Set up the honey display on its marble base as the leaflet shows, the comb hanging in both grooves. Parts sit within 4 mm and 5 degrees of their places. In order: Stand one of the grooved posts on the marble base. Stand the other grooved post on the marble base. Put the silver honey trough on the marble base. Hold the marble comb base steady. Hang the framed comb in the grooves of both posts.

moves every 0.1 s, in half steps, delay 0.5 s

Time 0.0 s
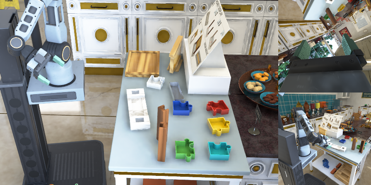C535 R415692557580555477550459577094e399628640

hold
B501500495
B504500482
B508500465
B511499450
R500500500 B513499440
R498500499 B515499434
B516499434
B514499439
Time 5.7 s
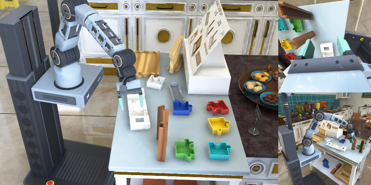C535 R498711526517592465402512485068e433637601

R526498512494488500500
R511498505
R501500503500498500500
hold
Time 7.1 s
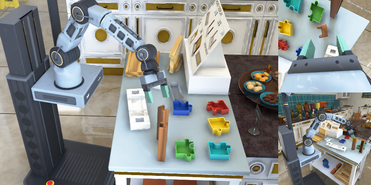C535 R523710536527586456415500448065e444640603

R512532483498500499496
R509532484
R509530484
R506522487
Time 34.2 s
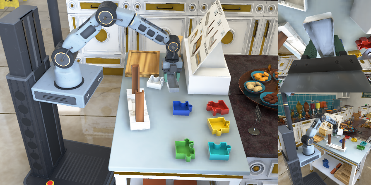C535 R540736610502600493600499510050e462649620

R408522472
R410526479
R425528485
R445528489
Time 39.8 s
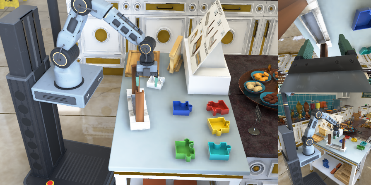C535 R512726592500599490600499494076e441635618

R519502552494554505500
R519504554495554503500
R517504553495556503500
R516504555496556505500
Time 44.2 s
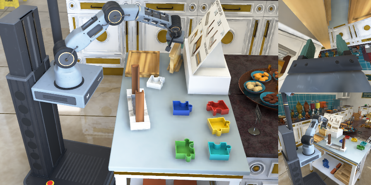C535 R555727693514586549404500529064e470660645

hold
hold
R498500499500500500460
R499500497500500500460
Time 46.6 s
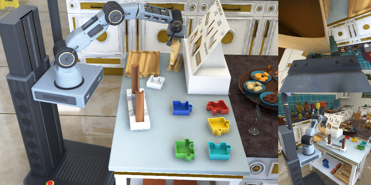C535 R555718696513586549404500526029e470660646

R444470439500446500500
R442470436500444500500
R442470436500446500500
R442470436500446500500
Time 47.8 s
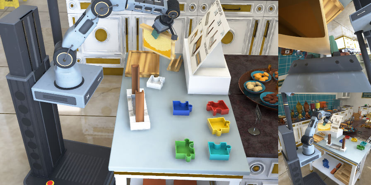C535 R523696661464587534433501426029e458645633

R466478435499444502500
R468480434499444502500
R474482435500446500500
R480484435500446500500
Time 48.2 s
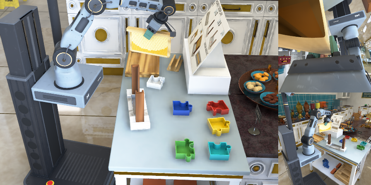C535 R511691646454587516469501405029e452640631

R488486438498444499500
R492488437498444499500
R492488437499444502500
R496490438499446502500
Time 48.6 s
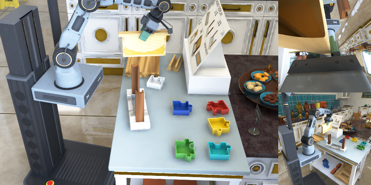C535 R504686632451587495511500401029e445636629

R499490437498444499500
R498490439498444499500
R496490438500444500500
R498490439500446500500
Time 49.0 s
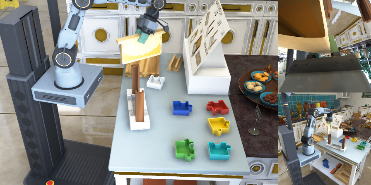C535 R501684618458587475550500414029e439634628

R498488439498444499500
R499490443498446499500
R498492445500448500500
R499494448500452500500
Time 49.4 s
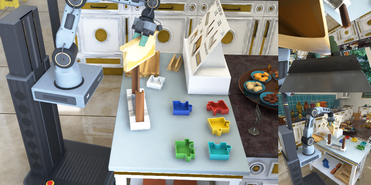C535 R501682604472587459581499442029e432631627

R500502458500460500500
R499508470498470499500
R499508483498482499500
R501506490500490500500
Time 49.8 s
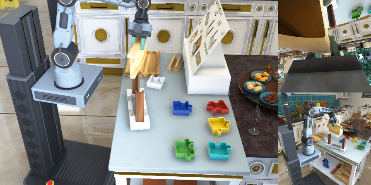C535 R501681591491587451598499480029e423629626

hold
R500498500500498500500
hold
hold
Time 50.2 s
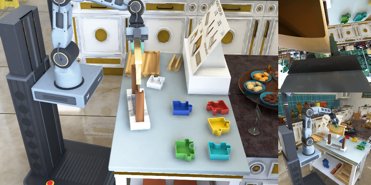C535 R500682583505586450600498507029e416628626

R500502500
R500510500499500502500
R499518497
R499522497
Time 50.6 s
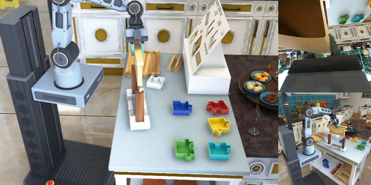C535 R501683582507586450599499511029e416628626

R498522499
R499520502502500501500
R499522502
R500524500
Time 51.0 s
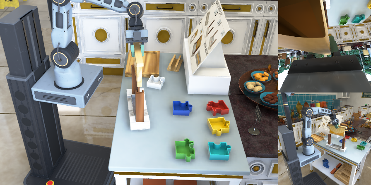C535 R501685582506586450599499511029e416628626

R500530500
R499540502
R499548502
R499554502499498502500
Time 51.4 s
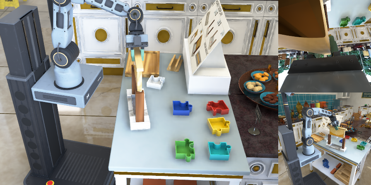C535 R501690581506587450599500511029e417628626

R497556501
R497554501500500500500
R500546500
R500540500
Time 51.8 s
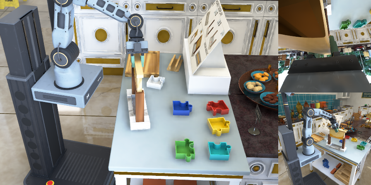C535 R501700581506587450599500511029e420629625

R499530502
R497522501
R499510502
R499506502
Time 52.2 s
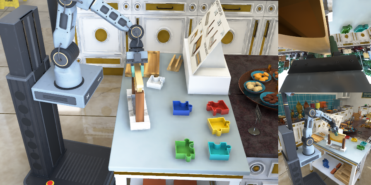C535 R500712581506586450599500511029e424629624

hold
hold
R498510499502500501522
hold
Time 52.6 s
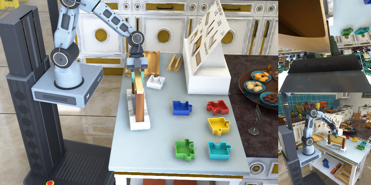C535 R501718581506586450599500511029e428630623

hold
hold
hold
hold
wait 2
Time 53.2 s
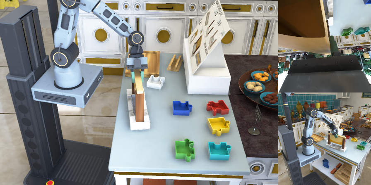C535 R501718581506586450599499511029e428630623

hold
hold
R499496502
R500488506
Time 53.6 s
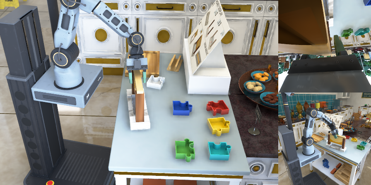C535 R500719581506587450599500511051e428630623

R500476515
R498466520500500500504
R494454525
R491448531500500500510
R481446534
R471450533500500500508
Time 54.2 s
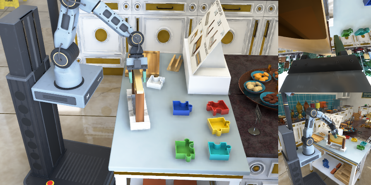C535 R500717582506587450599500511051e427630624

R461454530
R458460527499500502505
R461468524
R469476518
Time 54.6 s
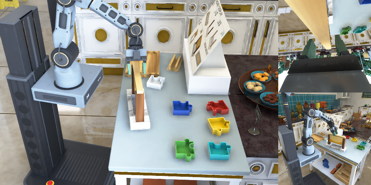C535 R499708588506587450599500511061e421629625

R480484511
R487492507
R495496503
hold
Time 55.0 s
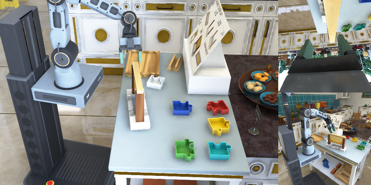C535 R491698594506586450599500511074e409628628

hold
hold
hold
hold
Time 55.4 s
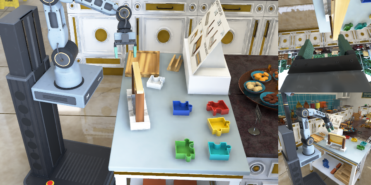C535 R486694597506586450599500511074e402628628

hold
hold
hold
hold
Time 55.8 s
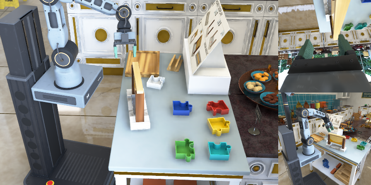C535 R486694597505586450599500511074e402628628

hold
hold
hold
hold
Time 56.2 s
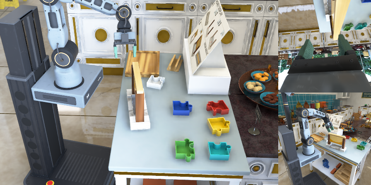C535 R486694597505586450599500511074e402628628

done
